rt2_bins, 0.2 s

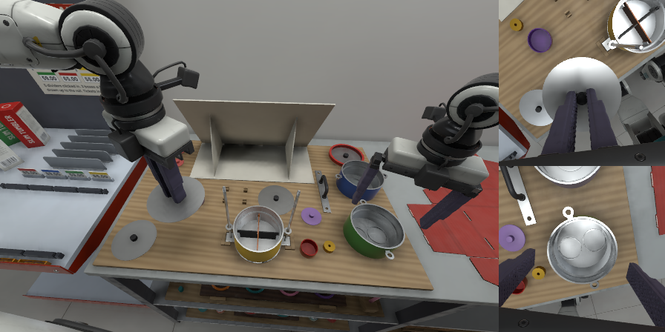R 465 -232 141, 0 0 -100, -24 -97 0, 128. L 354 212 217, 0 -1 -100, -37 -93 1, 15. Base. Head 13 45. Camera 149 18 531, 69 15 -71, 22 -98 0

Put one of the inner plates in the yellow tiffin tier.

0 128 128 128 128 128 128 0 131 115 159 131 127 128 255 128 128 128 128 128
